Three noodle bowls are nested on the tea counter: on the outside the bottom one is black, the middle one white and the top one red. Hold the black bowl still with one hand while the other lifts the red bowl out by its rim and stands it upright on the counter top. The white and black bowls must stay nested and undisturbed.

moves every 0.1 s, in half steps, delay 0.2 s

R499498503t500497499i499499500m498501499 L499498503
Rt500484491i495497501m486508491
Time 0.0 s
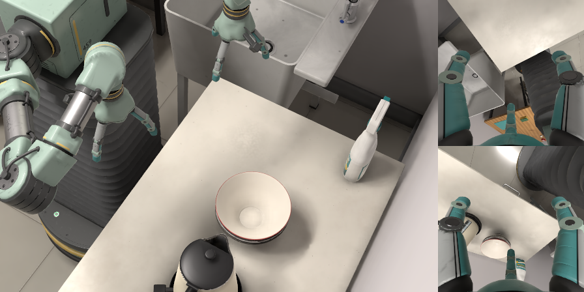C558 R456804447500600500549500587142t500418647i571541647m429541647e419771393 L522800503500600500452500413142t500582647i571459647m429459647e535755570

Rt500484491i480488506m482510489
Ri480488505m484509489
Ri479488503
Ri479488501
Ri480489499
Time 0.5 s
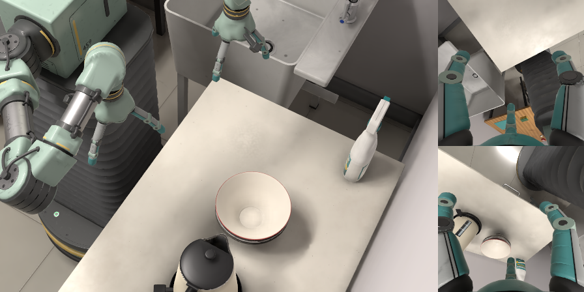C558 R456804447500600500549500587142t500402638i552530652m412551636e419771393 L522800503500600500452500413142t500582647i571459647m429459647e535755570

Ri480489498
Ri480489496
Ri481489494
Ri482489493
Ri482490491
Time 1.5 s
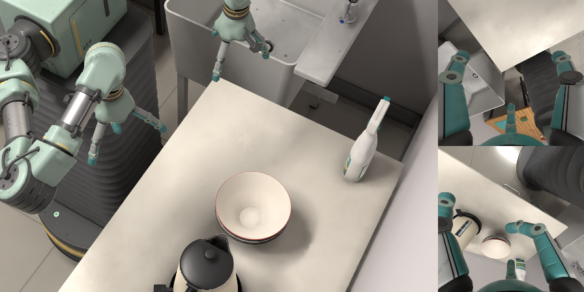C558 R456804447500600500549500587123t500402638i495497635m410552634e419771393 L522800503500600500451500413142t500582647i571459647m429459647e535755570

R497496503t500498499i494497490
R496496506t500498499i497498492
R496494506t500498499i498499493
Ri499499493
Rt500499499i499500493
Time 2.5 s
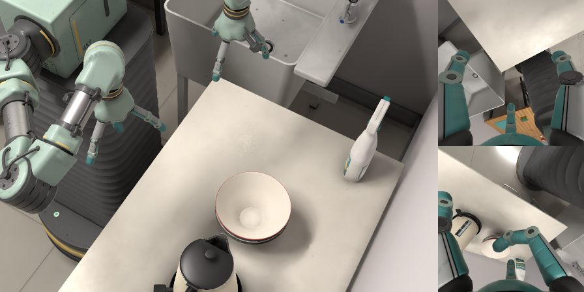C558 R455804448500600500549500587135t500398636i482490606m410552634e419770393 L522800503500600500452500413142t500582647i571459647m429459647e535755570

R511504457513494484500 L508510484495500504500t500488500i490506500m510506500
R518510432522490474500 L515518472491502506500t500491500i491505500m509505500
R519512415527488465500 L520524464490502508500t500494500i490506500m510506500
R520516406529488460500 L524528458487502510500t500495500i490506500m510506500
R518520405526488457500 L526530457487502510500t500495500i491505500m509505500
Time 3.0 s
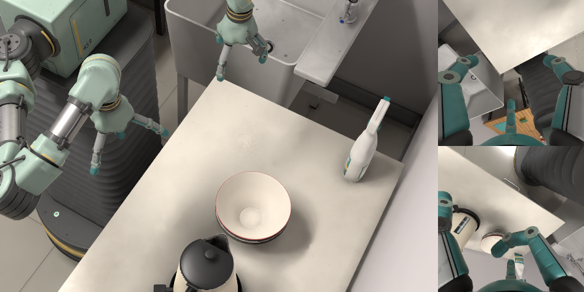C558 R458805441508599508545489588135t500398635i482490600m410552634e411774391 L523802500498600498451497413118t500568647i558467647m442467647e536757569

R515524408523486454500 L528530458487500510500t500493500i490506500m510506500
R513528415520486453500 L529530460487500510500t500492500i490506500m510506500
R509532421519486451500 L527530461487500510500t500492500i490506500m510506500
R509536425517488450500 L527530461486502508500t500491500i490506500m510506500
R505542431511488448500 L527532459486502508500t500491500i490506500m510506500
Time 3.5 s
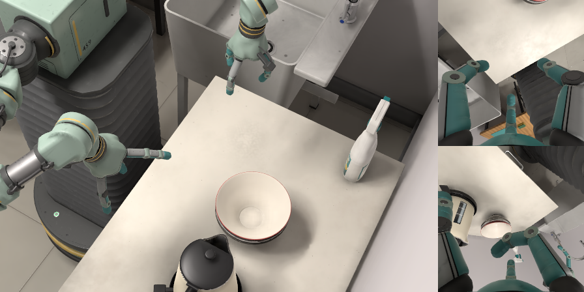C558 R462810424534590526530463588135t500398635i482490600m410552634e383784390 L528808491491599490451486414087t500557647i542476647m458476647e537764566

R505546438507488448500 L528532458486502508500t500492500i489506500m511506500
R502552445502490447500 L529532460486500508500t500489500i489506500m511506500
R501558454500490446500 L529530460488500507500t500488500i490506500m510506500
R500564463494492447500 L529530460488500507500t500487500i495503500m505503500
R500570474487494447500 L527530459488500507500t500487500i496502500m504502500
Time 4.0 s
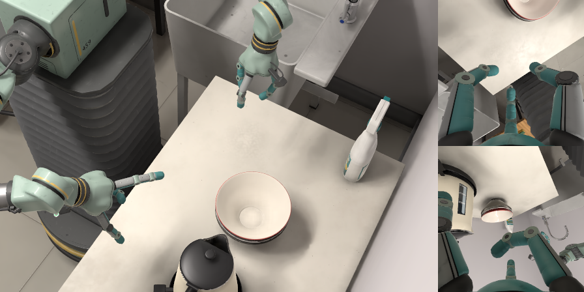C558 R463818412558572537507450586135t500398635i482490600m410552634e361784396 L533814482485597481452476416054t500542647i527484647m473484647e538771563

R503574486482496449500 L527532459486500508500t500498499i497502499m503502499
R507576497474496452500 L527532461486500508500t500491496i486508494m514508494
R513578510468498457500 L527532461486500508500t500495500i499500500m501500500
R520578522463498461500 L527532461485500506500t500491498i491505496m509505496
R529574534456500466500 L527532461485500506500t500483493i482510489m518510489
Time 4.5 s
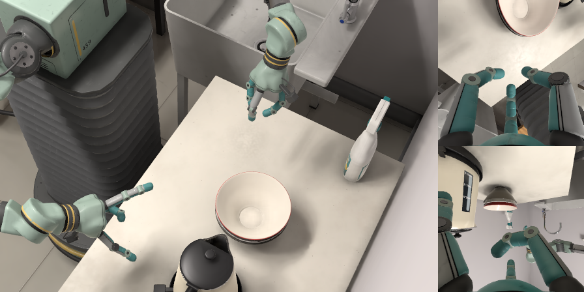C558 R465832407578553535487459591135t500398635i482490600m410552634e352780400 L539821474480594473453467418026t500527645i516491644m484491644e538778558

R534568540456500472500 L526530462487500505500t500499500i501500500m499500500
R529552536462502481500 L520524470489500504500t500506503i512493505m488493505
R525534529471502488500 L513518480
R520520522480502493500 L507512486494500502500t500504502
R519512520485502495500 L507508491
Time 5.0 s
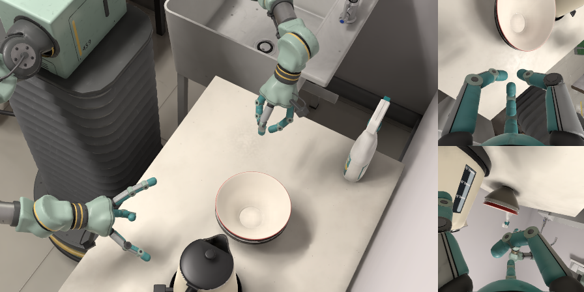C558 R471845413587544522481487597135t500398635i482490600m410552634e356786398 L544827466476591466454458421024t500522645i516491645m484491645e537784553

R517510517486502497500 L505506491496498501500
R517510517484502498500 L505506491496498501500
R517510517484500498500 L505508491494500502500
R530514527477502496500e556504479 L509514485492500501500
R551520540465502495500e601494468 L514522477490500502500
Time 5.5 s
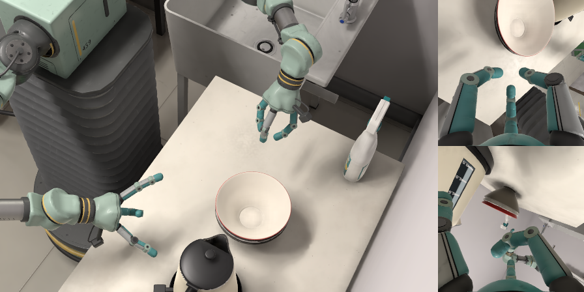C558 R475848415589543517482498598135t500398635i482490600m410552634e360790397 L545829463475590463455456422033t500525646i521488646m479488646e536786551

R574524550455506495500e642498462 L520528468486498503500
R592522558447506496500e671506464 L522534463485498506500
R596518556445506498500e672522476 L522534463485498506500
R590512552451508501500e660530490 L519532467486498503500
R576508543459506499500e638528500 L515526472488498503500
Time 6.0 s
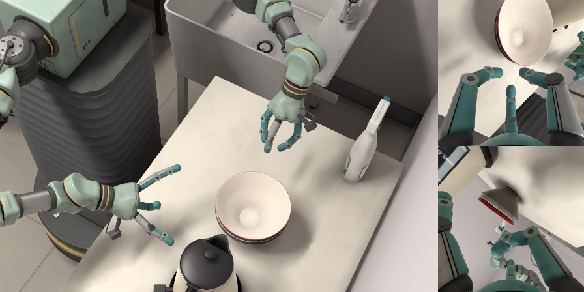C558 R487852422590542505485522596135t500398635i482490600m410552634e377790391 L548834457473586457457449425033t500525646i521488646m479488646e535790547

R562502537468506500500e616522505 L509520479490498502500
R542500524478504500500 L506512487492500501500
R526498516
hold
R503496503497500499500
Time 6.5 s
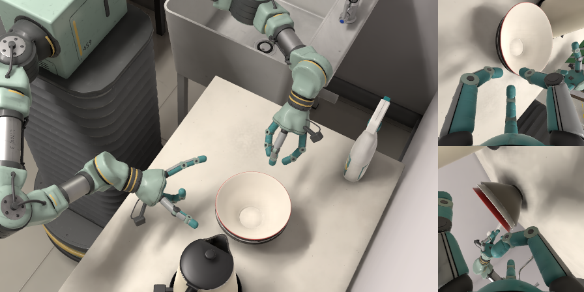C558 R500854429590543491488544589135t500398635i482490600m410552634e402795390 L551838452471582451459443429033t500525646i521488646m479488646e532794542

hold
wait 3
L498496505
L497494508
hold
hold
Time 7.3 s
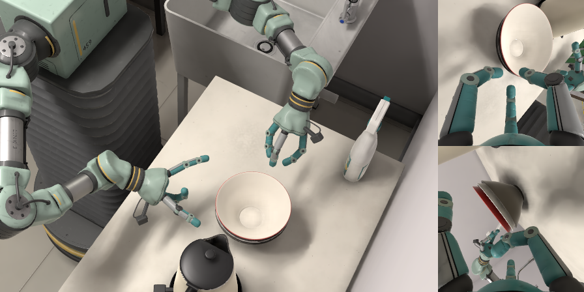C558 R501854429590542491488545588135t500398635i482490600m410552634e404796391 L551839451471582451458443429033t500525646i521488646m479488646e532795542

L496496506
hold
hold
hold
R512512502t500502502 L497508499
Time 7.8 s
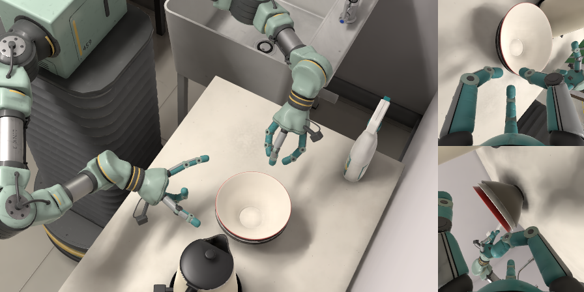C558 R501854429590542491488545588135t500398635i482490600m410552634e404796391 L551838452471582451458443429033t500525646i521488646m479488646e533795543

R529528501 L495520493
R551554499t500501501 L491540484
R568570496t500498499 L491554478
R567570495500502500500e572542523 L488554477
R559560496t500498498 L488546481
R545544499t500497498 L490534487500498500500
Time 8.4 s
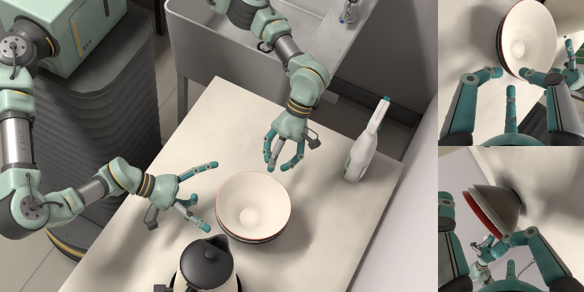C558 R508862428590542491488545588135t500398636i482490600m410552634e410800392 L550844449471582451458443429033t500525646i521488646m479488646e531797540

R533534502 L490524491
R524522501t500499499 L491518495
R518516501 L492512497
R511508500t500501500
hold
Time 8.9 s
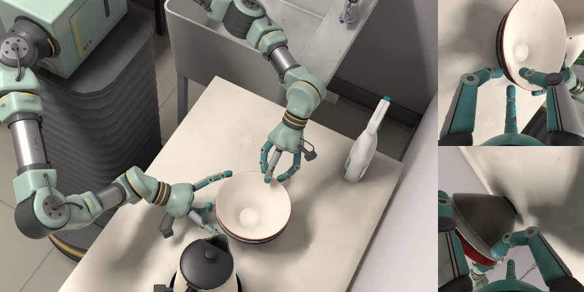C558 R517871427590542490489545588137t500395634i482490600m410552634e419806395 L549851446471582451459443429033t500525646i521488646m479488646e529801536

Rt500502501
Rt500503502
Rt500503503
Rt500503502
Rt500500501 Lt500496500i497502500m503502500
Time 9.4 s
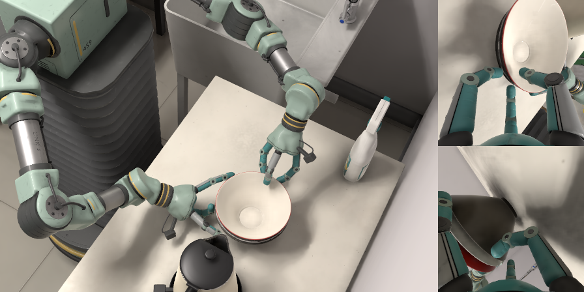C558 R518872427590542490489545588135t500398636i482490600m410552634e420806396 L549852446471582451459443429033t500525646i521488646m479488646e528802535

Rt500498498 Lt500495500
Rt500497498 L500496504t500495500i497502500m503502500
Rt500497498 L500496504498502501500t500495500i497502500m503502500
Rt500499499 Lt500495500i497502500m503502500
Rt500499499 Lt500495500i496502500m504502500
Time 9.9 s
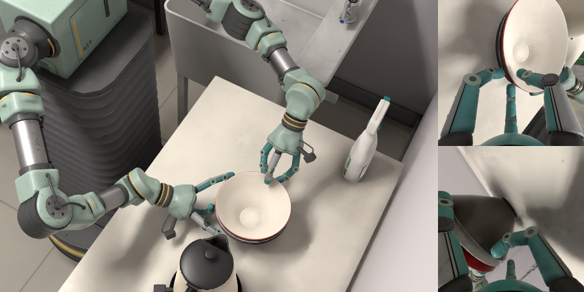C558 R518872427590542490489545588136t500397635i482490600m410552634e420806396 L549852446471582450459443429025t500519646i518489646m482489646e528802535

Lt500495500i496502500m504502500
Lt500495500i499501500m504502500
Lt500495500i501500500m500501500
Lt500496498i494503497m504503497
L495498504t500488493i482511490m516511490
Lt500478485i470518478m528518479
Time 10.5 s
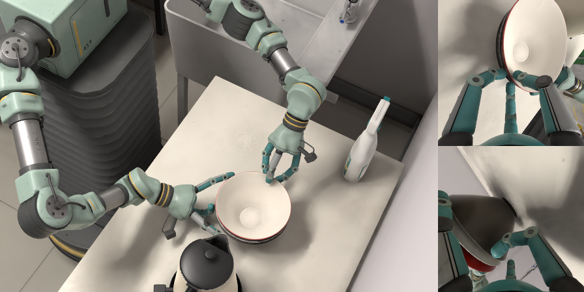C558 R518872427590542490489545588137t500395634i482490600m410552634e420806396 L549852446471582450459442430016t500512647i516491647m486491647e528801535

Lt500472479i467521470m531521471
Rt500509506m504498504 Li472521473m525520476
Rm506497504 Lt500473480i474522474m524522476
Rt500508505m506497504 Lt500473481i475523474
Rt500506504m506497504 Lm524523476
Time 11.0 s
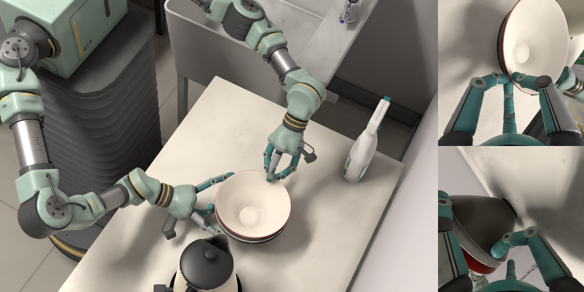C558 R518872427590542490489545588135t500398636i482490600m410552634e420806396 L549852446471582450459442430004t500509645i506491644m495491643e528802535

Rm506497504
Rm505497503
Rt500504502m505497503
Rt500504503m505497503 Li476524474m523524476
Rm504497503
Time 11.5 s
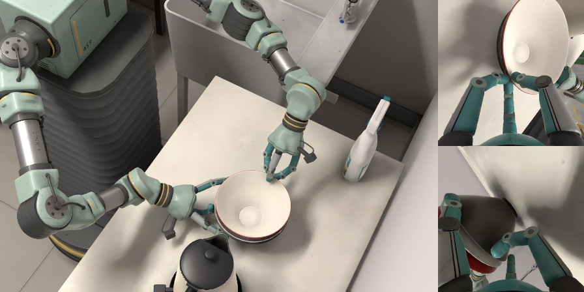C558 R518871427590542490489545588123t500405641i482490600m420547641e420806396 L549852446471582451459443429004t500509645i506491644m495491643e528802535

Rt500506504
Rt500505502
Rt500499499m504497502
Lt500473480i477524475m522524477
hold
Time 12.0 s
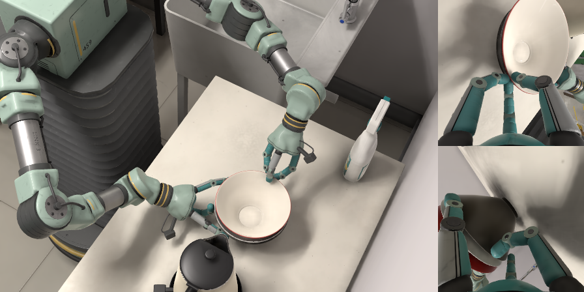C558 R518871427590542490489545588122t500406642i482490600m420546642e420806396 L549852446471582451458443429004t500509645i506491644m495492643e528802535

Rt500509505 Lt500473481i473520474m522526477
Rt500511506
L497492503488498507500t500473480i473521473m522526476
Rt500508504m505496503 L496490501474498515500
L496488501461498522500
Rt500506503 L494486500456500524500
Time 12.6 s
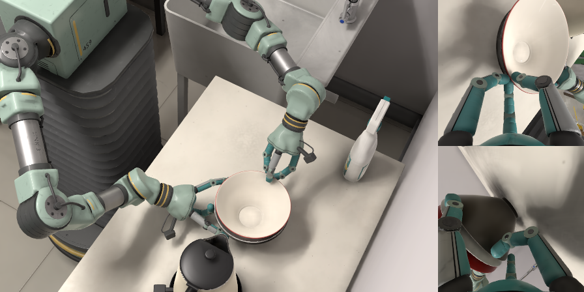C558 R517871427590542490489546588122t500407642i482490600m420546641e420806396 L549852446471581450459442430004t500509645i505491644m495492643e528802535

L493482499452500526500
L492480497452500526500t501471479m521527476
L492476497452500526500
L493470499454500525500t501470478m519527477
L493456499460500523500
